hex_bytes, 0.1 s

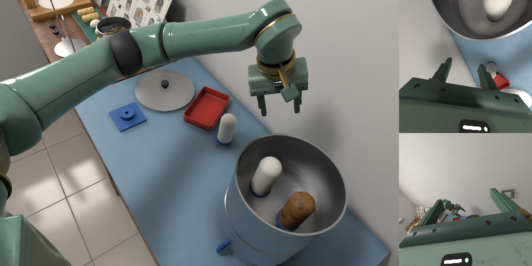R 206 62 -2, 47 7 88, 86 19 -48, 110. L 211 443 421, 34 94 1, -93 34 12, 61. Base. Camera 737, 5 79 61, 100 -6 0

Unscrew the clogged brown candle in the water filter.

8008008008008008000009207A380E78B8318C6726800800800
